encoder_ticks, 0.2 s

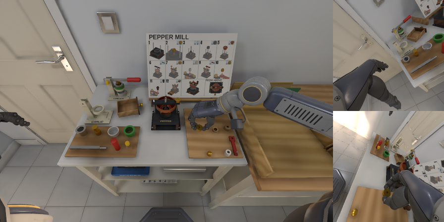R joints 59 90 -92 108 104 -55 -25, 426 -128 120, 0 -1 -100, 35 94 -1, 18, tips 15 28 124, 24 61 126, 6 61 125, -10 43 56, -22 42 51. L joints -81 -59 137 108 74 -103 -11, 328 479 197, 0 0 -100, -100 0 0, 96, tips 15 12 123, 21 -106 124, 4 -106 125, -13 -107 122, -28 -104 102. Torso joints 557. Base. Head 0 49. Camera 111 1 576, 66 0 -75, 0 -100 0
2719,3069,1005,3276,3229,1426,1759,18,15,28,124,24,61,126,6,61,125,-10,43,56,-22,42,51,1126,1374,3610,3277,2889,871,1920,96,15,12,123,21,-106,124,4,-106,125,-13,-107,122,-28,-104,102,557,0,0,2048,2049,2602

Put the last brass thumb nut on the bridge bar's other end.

2611,3072,1043,3181,3288,1367,1674,3,16,41,121,22,53,123,6,56,123,-10,43,56,-22,42,51,1130,1383,3605,3279,2884,875,1915,96,15,12,123,21,-106,124,4,-106,125,-13,-107,122,-28,-104,102,561,0,0,2048,2051,2602
